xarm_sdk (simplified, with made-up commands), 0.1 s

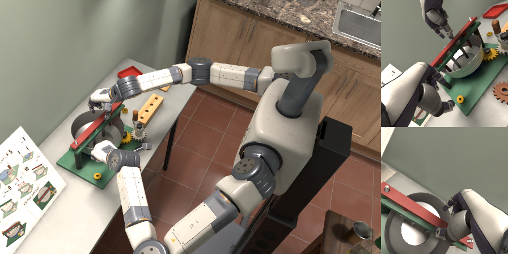R 678 40 210, 5 0 -100, 100 -5 5, 26, tips 15 18 124, 15 76 126, 7 43 74, -10 41 65, -21 39 59. L 559 186 165, 17 -10 -98, -87 44 -20, 27, tips 15 -18 124, 15 -76 125, 6 -43 74, -10 -40 66, -21 -39 60. Base. Camera 154 828 1227, 14 -66 -74, -91 -38 17
right.set_servo_cartesian([678.2, 39.7, 210.2, 177.2, -0.3, 87.3])
right.set_gripper_position(230)
right.move_thumb(15.2, 18.4, 124.5)
right.move_index(15.1, 75.8, 125.9)
right.move_middle(6.5, 43.1, 73.8)
right.move_ring(-10.2, 41.1, 64.8)
right.move_little(-21.1, 38.6, 58.7)
left.set_servo_cartesian([558.6, 186.1, 165.4, -168.5, -0.7, -116.9])
left.set_gripper_position(238)
left.move_thumb(14.9, -17.6, 124.0)
left.move_index(15.0, -75.9, 125.1)
left.move_middle(5.9, -43.2, 74.4)
left.move_ring(-9.8, -40.2, 65.9)
left.move_little(-21.3, -39.4, 60.1)
base.move(0.0, 0.0, 0.0)

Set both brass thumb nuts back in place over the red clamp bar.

right.set_servo_cartesian([681.6, 2.2, 244.2, 177.5, 0.1, 91.3])
right.set_gripper_position(232)
right.move_thumb(15.3, 18.2, 124.5)
right.move_index(15.1, 75.9, 125.8)
right.move_middle(6.5, 43.9, 73.1)
right.move_ring(-10.2, 40.1, 65.6)
right.move_little(-20.6, 38.7, 58.7)
left.set_servo_cartesian([571.9, 186.7, 128.2, -172.4, -1.2, -108.3])
left.set_gripper_position(239)
left.move_thumb(14.7, -17.6, 124.0)
left.move_index(14.9, -76.0, 125.1)
left.move_middle(5.9, -42.9, 74.4)
left.move_ring(-9.8, -40.2, 65.7)
left.move_little(-21.4, -39.4, 59.6)
base.move(0.0, 0.1, 0.0)
